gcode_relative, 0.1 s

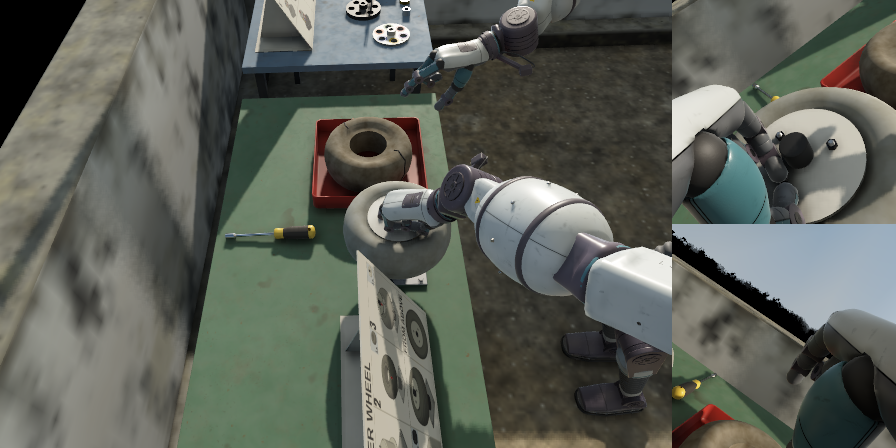R 694 -282 258, 55 15 -82, 80 21 57, 58, tips 21 4 153, 21 111 154, 8 55 93. L 748 46 171, -5 -13 -99, -96 29 1, 0, tips 29 -45 134, 27 -71 137, 9 -56 79. Base. Camera 836 691 1043, 6 -60 -80, -100 -3 -4

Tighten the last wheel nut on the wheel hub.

T1 G91 G1 X0.0 Y0.0 Z0.0 A0.0 B0.0 C0.0 S58.7
T2 G91 G1 X-0.8 Y0.1 Z0.3 A0.2 B0.1 C9.6 S4.4
T2 M100 (thumb) -0.5 2.2 0.0
T2 M100 (index) -0.5 -3.3 -0.1
T2 M100 (middle) 0.0 0.5 2.0
